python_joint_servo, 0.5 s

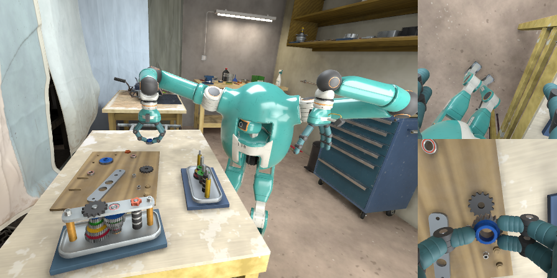R joints 84 108 -53 116 105 -87 -77, 415 -402 140, 1 -1 -100, -35 94 -1, 22, tips 0 -21 130, 12 18 131, -12 18 131. L joints 114 89 -57 131 -63 99 26, 358 231 218, 0 1 -100, 69 -73 0, 126, tips 0 75 145, 12 -74 147, -12 -74 147. Torso joints 390. Base. Camera 1170 75 503, -90 -26 -36, -30 95 7
right.servo_j([1.461, 1.879, -0.921, 2.030, 1.838, -1.515, -1.340])
right.gripper.move(0.022)
right.move_thumb(0.000, -0.021, 0.130)
right.move_index(0.012, 0.018, 0.131)
right.move_middle(-0.012, 0.018, 0.131)
left.servo_j([1.988, 1.553, -0.995, 2.288, -1.096, 1.734, 0.456])
left.gripper.move(0.126)
left.move_thumb(0.000, 0.075, 0.145)
left.move_index(0.012, -0.074, 0.147)
left.move_middle(-0.012, -0.074, 0.147)
torso.move(0.390)
base.move(0.000, 0.000, 0.000)

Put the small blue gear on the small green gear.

right.servo_j([1.659, 1.570, -0.953, 2.174, 1.790, -1.628, -0.891])
right.gripper.move(0.007)
right.move_thumb(0.000, -0.011, 0.125)
right.move_index(0.012, 0.008, 0.125)
right.move_middle(-0.012, 0.011, 0.129)
left.servo_j([1.987, 1.554, -0.995, 2.288, -1.096, 1.733, 0.455])
